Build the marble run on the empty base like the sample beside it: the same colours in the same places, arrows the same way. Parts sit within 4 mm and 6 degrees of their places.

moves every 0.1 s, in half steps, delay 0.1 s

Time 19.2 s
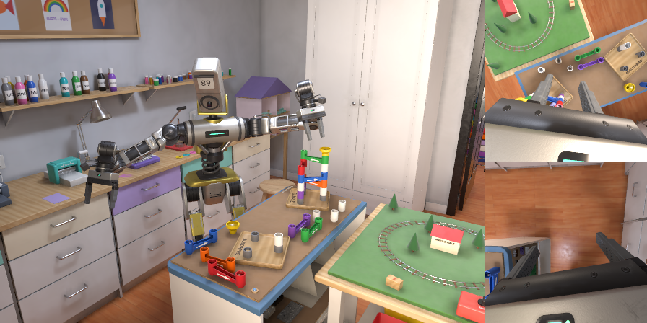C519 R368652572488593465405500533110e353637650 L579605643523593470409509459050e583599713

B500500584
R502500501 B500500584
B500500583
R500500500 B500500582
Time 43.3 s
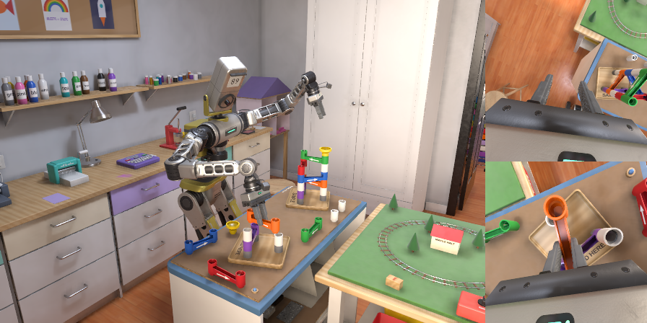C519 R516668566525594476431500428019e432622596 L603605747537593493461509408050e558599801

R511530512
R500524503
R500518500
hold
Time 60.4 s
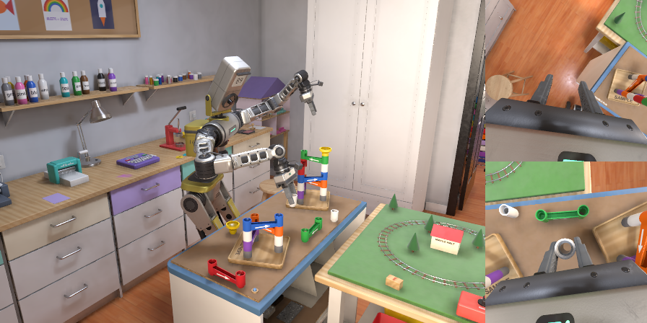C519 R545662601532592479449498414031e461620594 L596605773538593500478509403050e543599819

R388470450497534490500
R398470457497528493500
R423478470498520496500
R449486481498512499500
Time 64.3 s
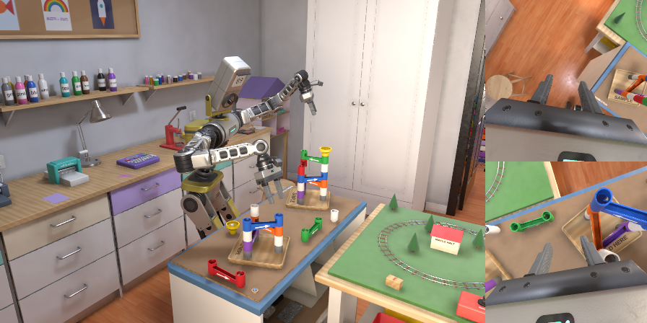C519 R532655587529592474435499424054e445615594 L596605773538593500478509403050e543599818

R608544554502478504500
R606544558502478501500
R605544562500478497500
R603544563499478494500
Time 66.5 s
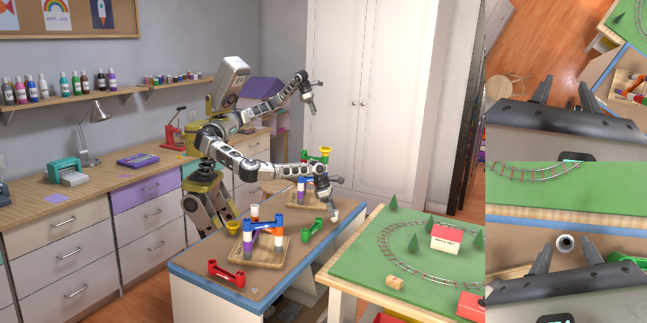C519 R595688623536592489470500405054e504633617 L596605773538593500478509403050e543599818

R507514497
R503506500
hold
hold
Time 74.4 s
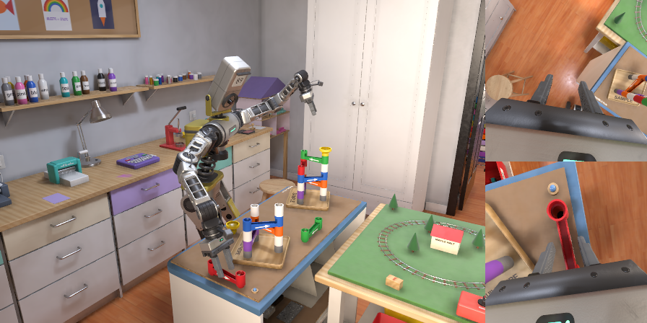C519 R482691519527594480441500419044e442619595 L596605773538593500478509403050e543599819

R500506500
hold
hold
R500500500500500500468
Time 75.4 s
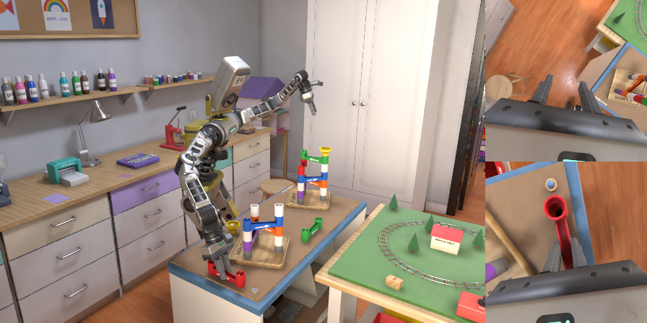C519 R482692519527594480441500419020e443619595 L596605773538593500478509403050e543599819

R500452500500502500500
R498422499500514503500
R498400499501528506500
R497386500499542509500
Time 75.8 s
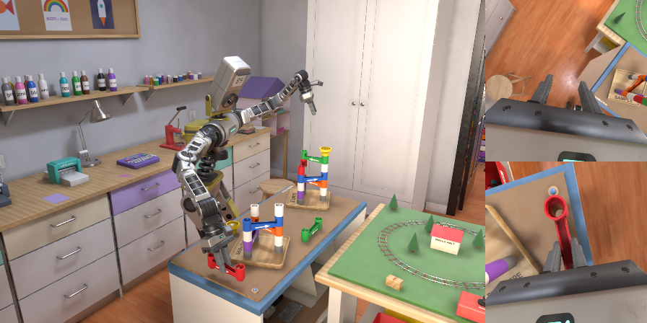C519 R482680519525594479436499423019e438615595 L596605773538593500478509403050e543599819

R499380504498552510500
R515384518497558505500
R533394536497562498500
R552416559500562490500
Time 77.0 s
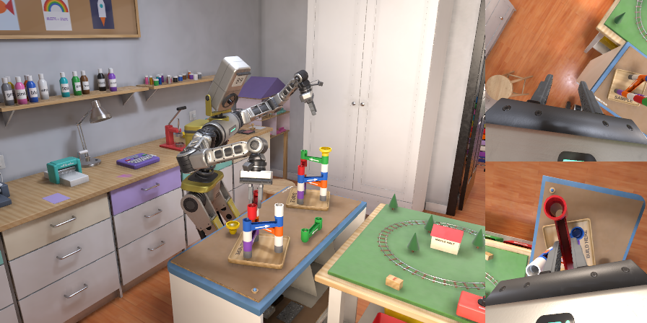C519 R508645554493594467402500520019e446614594 L596605773538593500478509403050e543599819

R506502509
R500500503500500500500
R502500501
hold
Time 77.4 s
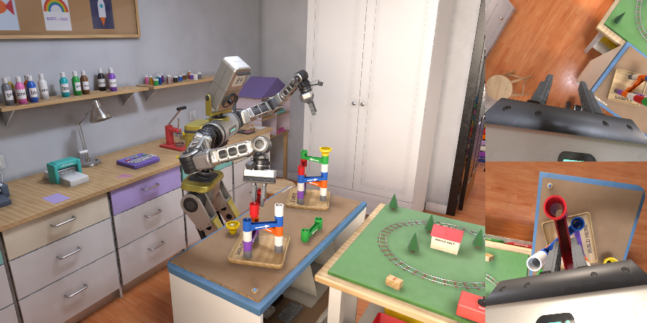C519 R510645557492594467403500524019e448614594 L596605773538593500478509403050e543599819

hold
hold
R487504515
R474510533
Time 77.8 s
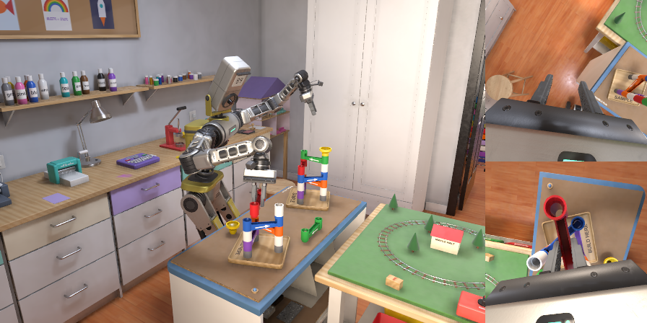C519 R510645557492594467403500524019e448615594 L596605773538593500478509403050e543599819

R468522539
R473532532
R485532518
R494524508
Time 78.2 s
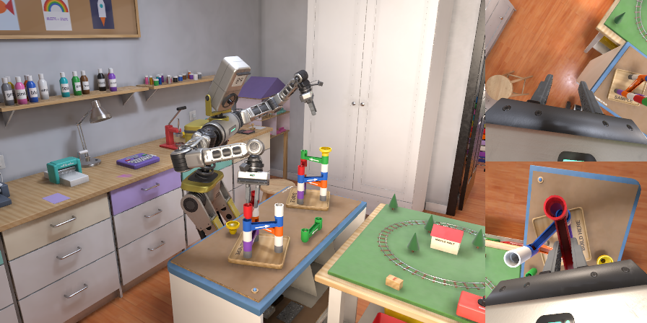C519 R504651564492594467403500524019e439613595 L596605773538593500478509403050e543599819

R499520502
R500516500
hold
R500502500
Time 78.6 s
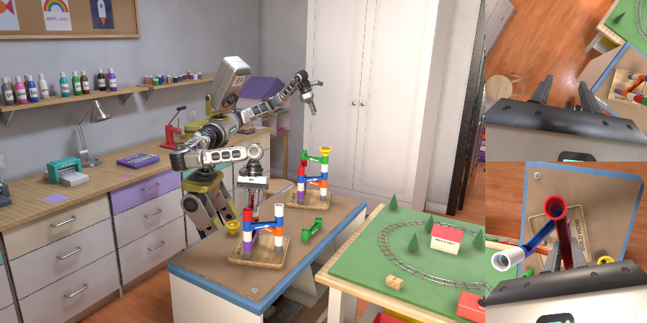C519 R504654565492594467403500524019e438613595 L596605773538593500478509403050e543599819

hold
hold
R500502500500500500519
hold
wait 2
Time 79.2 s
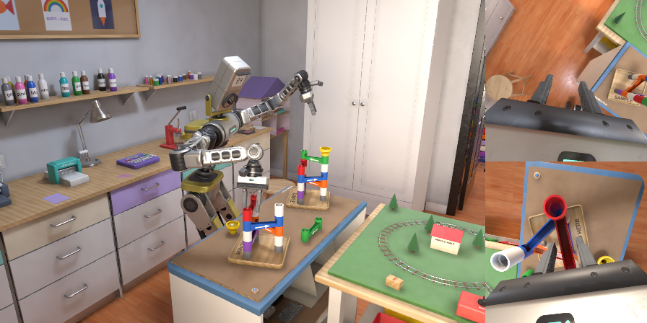C519 R504655565492594467403500524038e438613595 L596605773538593500478509403050e543599819

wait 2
R501476498
R504454501502498501500
R520446507505486503500
R541456512508470506500
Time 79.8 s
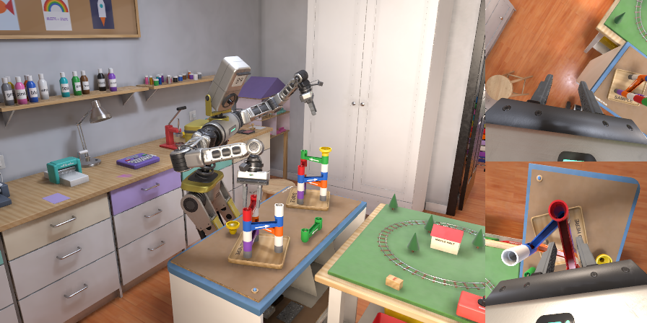C519 R505647565492595468402499520038e441613595 L596605773538593500478509403050e543599819

R561484518510450507500e549506493
R573512522513434506500e543504494
R572530524510426502500
R567534523506424499506
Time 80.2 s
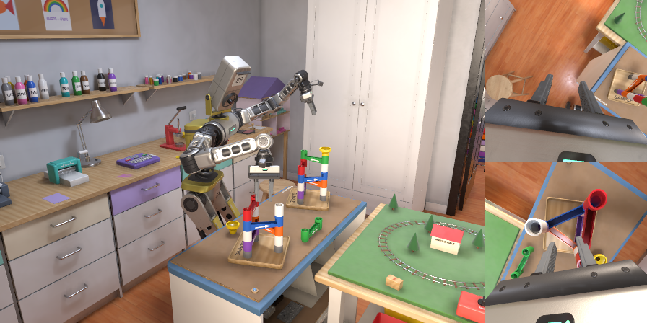C519 R517646569499597474402495483038e449614594 L596605773538593500478509403050e543599819

R561534521500422497500
R558534519495422497500
R553532518493424500500
R551532519489424505500
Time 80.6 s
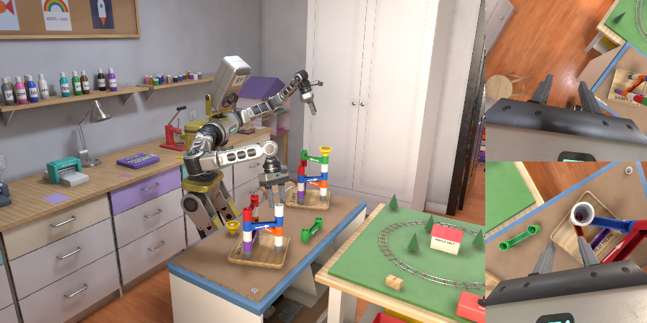C519 R530654573514596477426495433044e452616594 L596605773538593500478509403050e543599819

R549534520487424508500
R547534521489426512500
R547534521494426515500
R545534522500426517500
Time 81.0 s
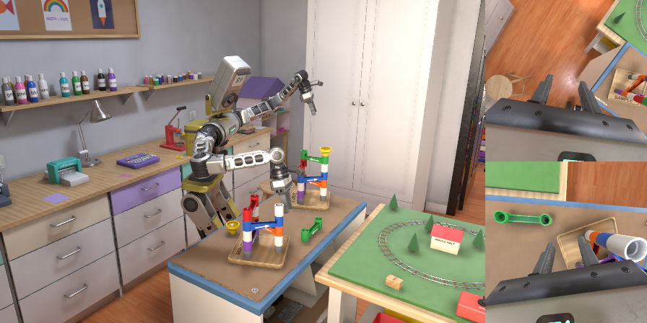C519 R541661577520596479473485405044e457619594 L596605773538593500478509403050e543599819

R545534527507426517500e557510509
R544532528510426517500e565506512
R547534531514426512500
R549536532519426508500
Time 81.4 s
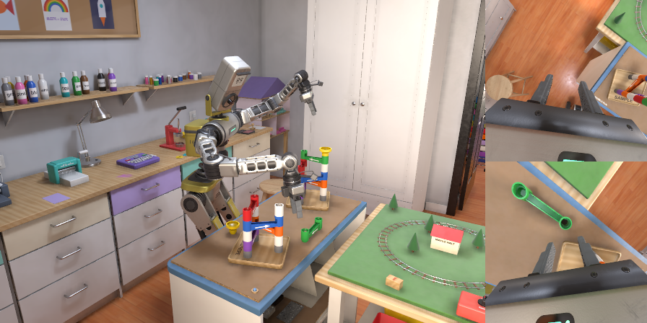C519 R550668583515599494528490404044e469621596 L596605773538593500478509403050e543599819

R553540535518426503500
R557540538515428496500
R549536532510442492500
R535528523505460493500
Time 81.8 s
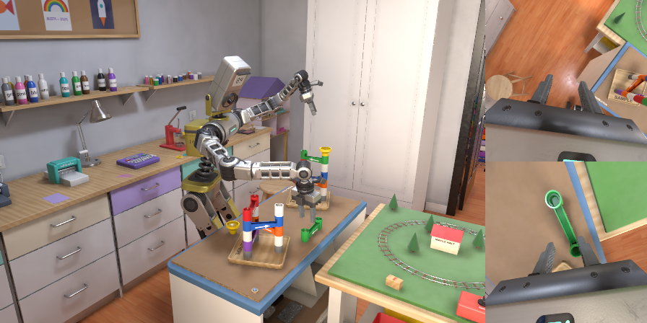C519 R562676591512598514572501431044e484625602 L596605773538593500478509403050e543599819

R521516512502478497500
R510506507501492498500
hold
hold
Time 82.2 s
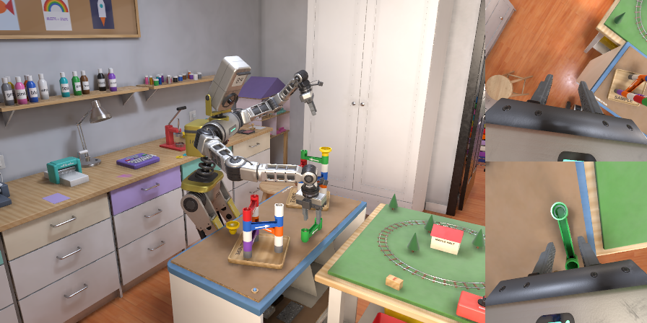C519 R566679593512598517581500441044e490626605 L596605773538593500478509403050e543599819

R500500497
hold
hold
hold
R500524503
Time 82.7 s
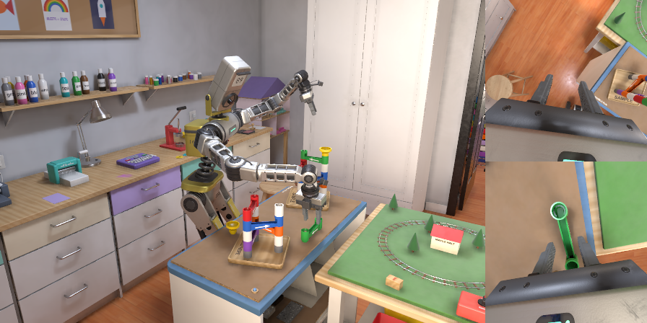C519 R566679593512598517581500441044e490626605 L596605773538593500478509403050e543599819

R502548504
R502560501
R500554500
R500536500
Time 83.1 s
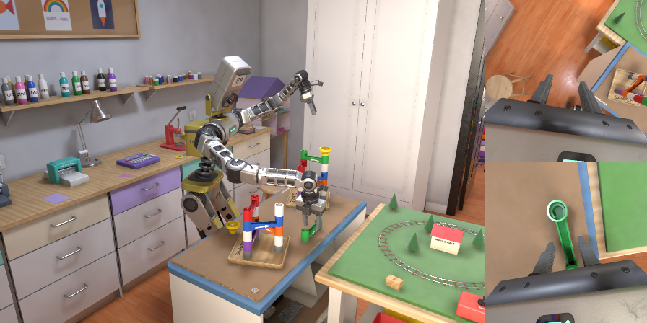C519 R566687593512598517581500441044e491629606 L596605773538593500478509403050e543599819

R500516500
R500504500
hold
R500500500
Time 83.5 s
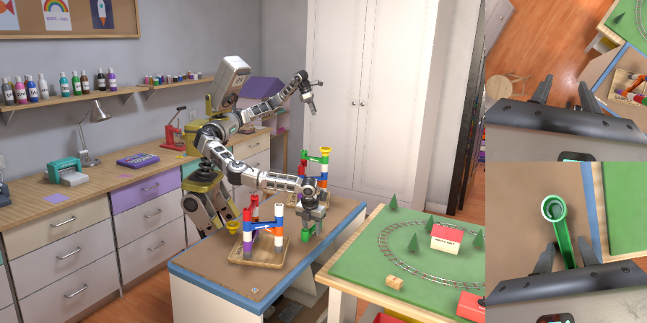C519 R566692593512598517581500441044e491631607 L596605773538593500478509403050e543599819

R500500500500500500468
hold
hold
hold
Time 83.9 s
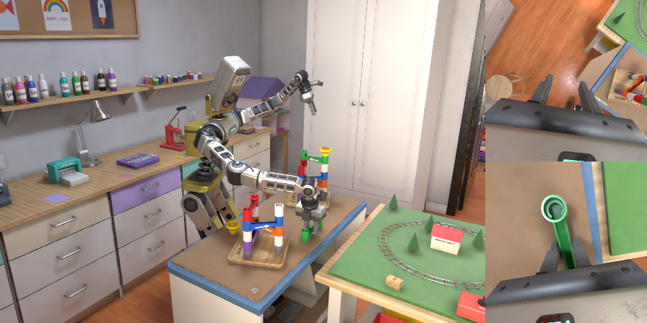C519 R566692593512598517581500441019e491631607 L596605773538593500478509403050e543599819

hold
hold
R500476500500500500490
R498448499498506499500
R495416494494528501500
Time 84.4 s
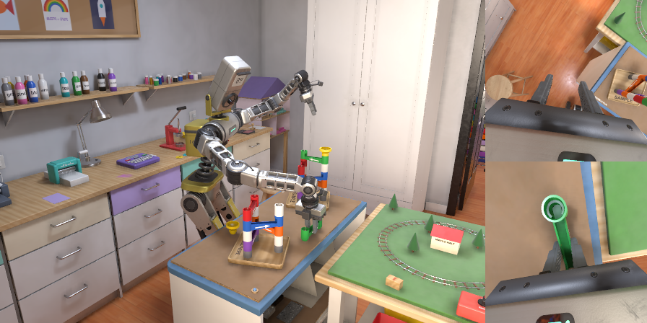C519 R566689593512598517581500441019e491631607 L596605773538593500478509403050e543599819

R488400489489550502500
R482400485485566497500
R472408480483572493500
R462418478485576490500
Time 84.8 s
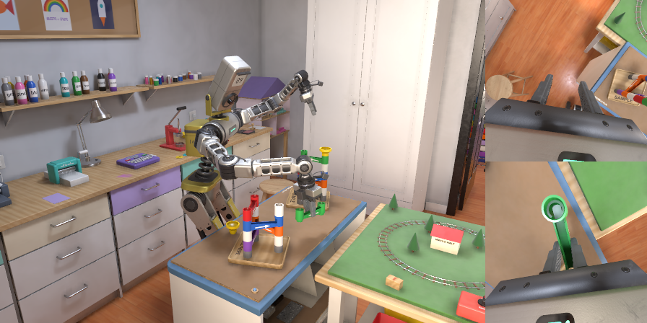C519 R562667590518598499547491412019e481622600 L596605773538593500478509403050e543599819

R456424479492578487500
R449432479502578490500
R442436478511578495500
R433440480516576499500
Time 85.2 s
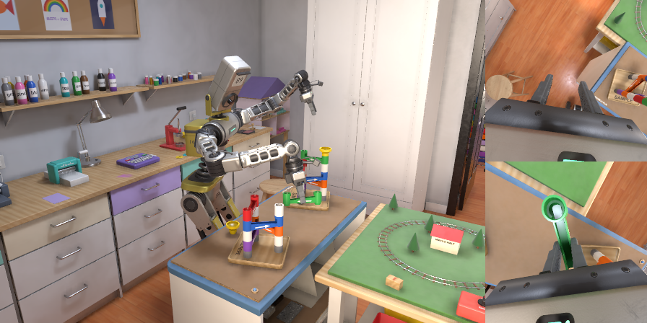C519 R553654586521597487499487401019e472618596 L596605773538593500478509403050e543599819

R426442480517576500500
R418444477514574498500
R417448478510568497500
R431458483505550496500
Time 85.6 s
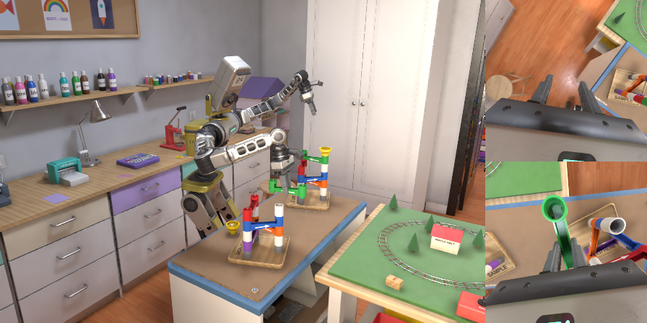C519 R534640581516598487442499419019e459614594 L596605773538593500478509403050e543599819

R454470489501530498500
R475484494500514500500
R490494498500506500500
hold
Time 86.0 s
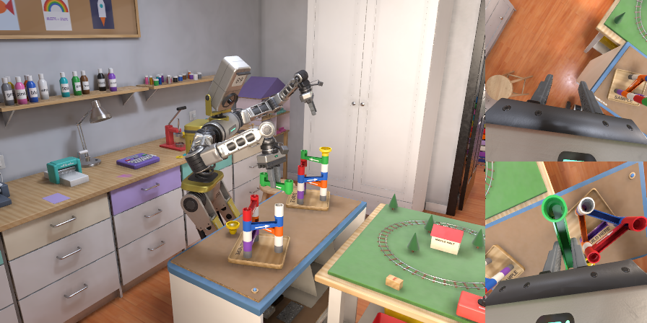C519 R527636579515598486431500428019e455613594 L596605773538593500478509403050e543599819

hold
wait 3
R485504482
R468508465
R457518453
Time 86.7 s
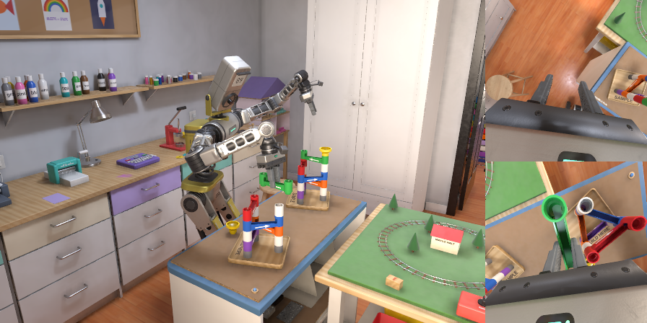C519 R527636578515598485431500428019e453613594 L596605773538593500478509403050e543599819

R459526451
R471530468
R489530488
R498524499
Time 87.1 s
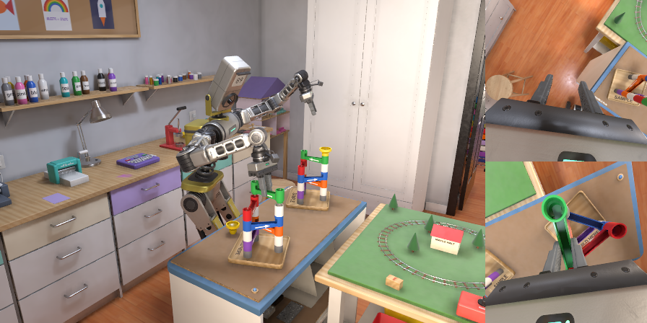C519 R518642569515598486430500428019e444613594 L596605773538593500478509403050e543599819

R500518500
hold
hold
R502502501
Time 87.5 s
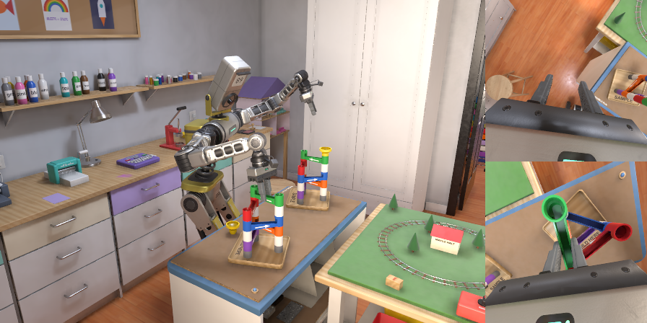C519 R518645569515598485430500428019e443613594 L596605773538593500478509403050e543599819

hold
R502502501500500500519
hold
hold
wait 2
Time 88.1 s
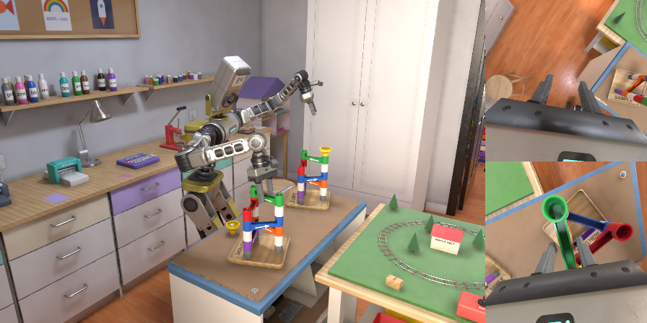C519 R518645569515598486430500428038e444613594 L596605773538593500478509403050e543599819

hold
R500476500
R496450502
R481434516500506500500
R461434534497514500500
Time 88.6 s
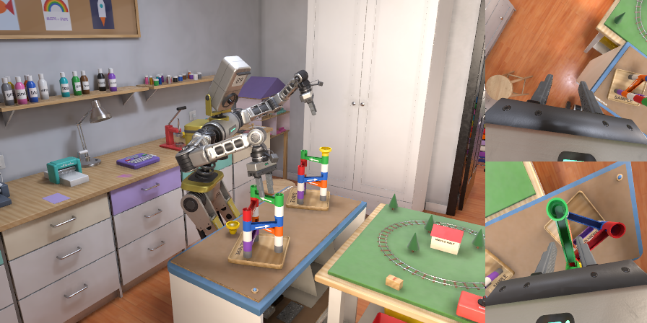C519 R518638570515598486430500428038e445612594 L596605773538593500478509403050e543599819

R437458558494526498500
R416490578491534496540
R409522588490540493500e389492529
R412546587492544490500e388496541
